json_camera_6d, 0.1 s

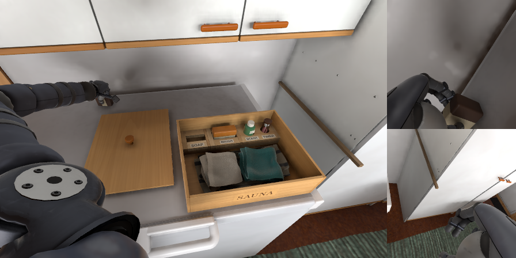R 468 186 253, 0 71 71, 60 -56 56, 32, tips 15 23 124, 24 70 125, 6 71 125, -10 40 66, -21 39 60. L -438 -150 863, -33 39 86, -9 89 -44, 27, tips 15 -24 124, 24 -65 126, 6 -67 125, -10 -40 65, -21 -39 59. Base. Head 37 45. Camera 544, 0 -71 -71
{"right": {"position": [0.468, 0.186, 0.253], "rotation": [-0.797, -0.426, 0.427, 0.603, -0.565, 0.563], "gripper": 0.032, "thumb": [0.015, 0.023, 0.124], "index": [0.024, 0.070, 0.125], "middle": [0.006, 0.071, 0.125], "ring": [-0.010, 0.040, 0.066], "little": [-0.021, 0.039, 0.060]}, "left": {"position": [-0.438, -0.150, 0.863], "rotation": [0.939, 0.226, 0.260, -0.094, 0.893, -0.439], "gripper": 0.027, "thumb": [0.015, -0.024, 0.124], "index": [0.024, -0.065, 0.126], "middle": [0.006, -0.067, 0.125], "ring": [-0.010, -0.040, 0.065], "little": [-0.021, -0.039, 0.059]}, "base": [0.000, 0.000, 0.000], "head": [0.645, 0.784]}

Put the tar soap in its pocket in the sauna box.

{"right": {"position": [0.468, 0.186, 0.253], "rotation": [-0.798, -0.427, 0.426, 0.603, -0.565, 0.563], "gripper": 0.033, "thumb": [0.015, 0.024, 0.124], "index": [0.024, 0.070, 0.125], "middle": [0.006, 0.070, 0.125], "ring": [-0.010, 0.040, 0.066], "little": [-0.021, 0.039, 0.060]}, "left": {"position": [-0.437, -0.150, 0.863], "rotation": [0.939, 0.226, 0.259, -0.094, 0.893, -0.439], "gripper": 0.010, "thumb": [0.016, -0.042, 0.120], "index": [0.023, -0.056, 0.123], "middle": [0.006, -0.058, 0.122], "ring": [-0.010, -0.040, 0.063], "little": [-0.021, -0.039, 0.056]}, "base": [0.000, 0.000, 0.000], "head": [0.644, 0.784]}
